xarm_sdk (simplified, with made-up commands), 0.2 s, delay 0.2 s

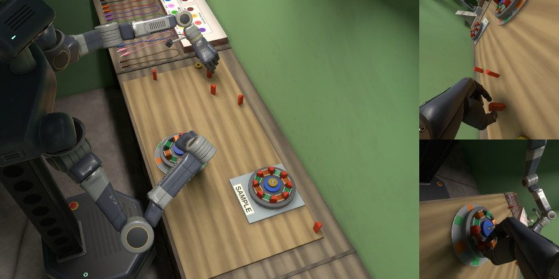R 447 -158 880, 31 15 -94, -39 92 2, 1, tips 15 36 124, 16 60 125, 6 45 63, -10 43 56, -22 42 51. L 666 256 863, 33 6 -94, -17 99 0, 13, tips 15 -27 124, 15 -67 125, 6 -43 74, -10 -40 66, -21 -39 59. Base. Camera 221 -947 2011, 21 58 -79, 94 -34 0
right.set_servo_cartesian([446.8, -157.8, 880.3, 178.8, 20.0, -157.3])
right.set_gripper_position(12)
right.move_thumb(15.4, 35.8, 124.1)
right.move_index(15.9, 59.7, 125.2)
right.move_middle(6.4, 44.6, 62.8)
right.move_ring(-10.3, 43.1, 55.5)
right.move_little(-21.9, 41.8, 50.9)
left.set_servo_cartesian([665.6, 255.8, 862.6, 180.0, 19.8, -170.4])
left.set_gripper_position(111)
left.move_thumb(14.8, -27.3, 124.1)
left.move_index(15.3, -66.7, 125.2)
left.move_middle(5.9, -43.0, 73.9)
left.move_ring(-9.9, -40.4, 66.1)
left.move_little(-21.1, -38.8, 59.4)
base.move(0.0, 0.0, 0.0)

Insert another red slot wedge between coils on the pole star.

right.set_servo_cartesian([446.0, -157.9, 869.7, 178.9, 20.1, -157.3])
right.set_gripper_position(0)
right.move_thumb(17.0, 47.4, 120.6)
right.move_index(17.6, 48.5, 121.5)
right.move_middle(6.3, 44.8, 63.4)
right.move_ring(-10.6, 43.4, 55.3)
right.move_little(-21.5, 41.7, 50.8)
left.set_servo_cartesian([665.2, 255.6, 862.5, 180.0, 19.8, -170.4])
left.set_gripper_position(109)
left.move_thumb(14.8, -27.4, 124.0)
left.move_index(14.8, -67.0, 125.1)
left.move_middle(5.7, -43.6, 73.5)
left.move_ring(-9.9, -40.6, 66.1)
left.move_little(-21.6, -38.8, 59.5)
